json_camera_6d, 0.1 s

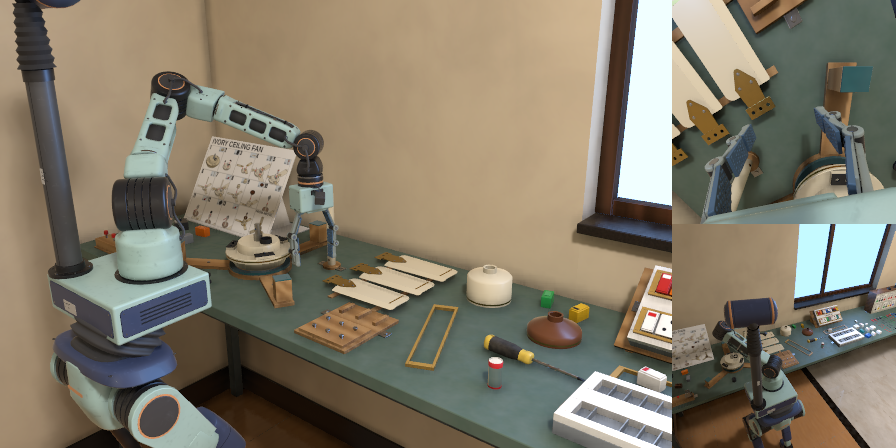R -55 78 1681, 4 96 28, -84 18 -51, 92. Base. Camera 689, -3 -95 -31
{"arm": {"position": [-0.055, 0.078, 1.681], "rotation": [0.537, 0.214, -0.816, -0.843, 0.180, -0.508], "gripper": 0.092}, "base": [0.000, 0.000, 0.000]}

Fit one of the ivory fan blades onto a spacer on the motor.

{"arm": {"position": [-0.004, 0.093, 1.659], "rotation": [0.620, 0.202, -0.758, -0.784, 0.208, -0.585], "gripper": 0.092}, "base": [0.000, 0.000, 0.000]}
